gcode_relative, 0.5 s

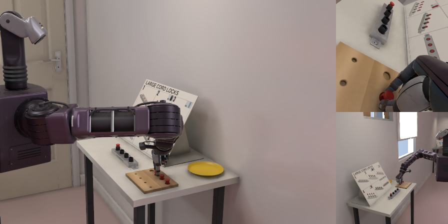R 486 -105 24, 0 0 -100, 47 88 0, 4, tips 13 27 105, 13 50 107, 6 36 62, -9 34 56, -18 33 50. Base. Camera -300 -1129 583, 61 75 -25, 78 -63 2

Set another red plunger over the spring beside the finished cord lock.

G91 G1 X0.1 Y0.0 Z7.5 A0.1 B0.1 C-1.0 S0.0
M100 (thumb) -0.1 1.5 -1.6
M100 (index) 1.1 -2.8 -1.0
M100 (middle) 0.0 0.0 -3.2
M100 (ring) 0.0 0.0 -3.0
M100 (little) 0.1 -0.1 -2.2
